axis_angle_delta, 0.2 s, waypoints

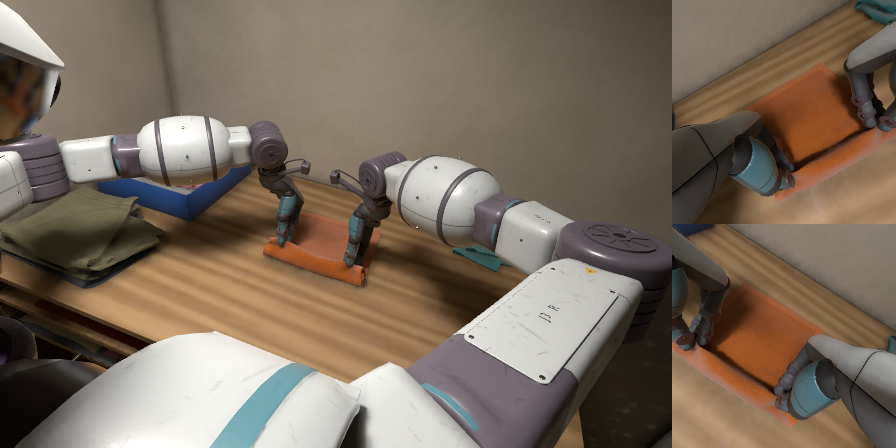R 741 -69 50, -46 7 -89, 89 8 -45, 0, tips 20 47 154, 30 64 155, 5 63 153. L 741 113 52, -45 -10 -89, -89 0 45, 0, tips 21 -43 155, 31 -62 155, 6 -63 154. Base. Camera 19 -249 683, 77 24 -58, 36 -93 9

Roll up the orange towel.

right position: 0.7 0.0 -0.8; rotation: 0.00 0.97 -0.24 4.2; thumb: 0.2 1.4 -0.4; index: -0.1 -1.1 -0.4; middle: 0.0 -0.1 0.0
left position: 0.7 0.1 -0.8; rotation: -0.11 0.97 0.23 4.4; thumb: 0.2 -2.0 -0.6; index: -0.1 0.9 -0.3; middle: 0.0 0.3 -0.2
base: 0.0 0.0 0.0
